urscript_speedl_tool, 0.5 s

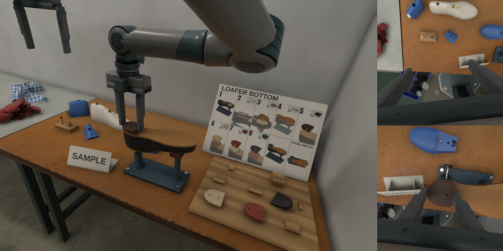R -162 335 595, 0 100 0, 93 0 -37, 59. L -476 145 750, 0 100 0, 99 0 -16, 128. Base. Camera 521, 4 48 88, 100 -9 0

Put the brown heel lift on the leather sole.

speedl(in_tool([0.000, 0.000, 0.012, 0.00, 0.00, 0.00]), a=5) # right
rq_move(118) # right
speedl(in_tool([0.000, 0.000, 0.000, 0.00, 0.00, 0.00]), a=5) # left
rq_move(0) # left
set_base([0.000, 0.000, 0.000])
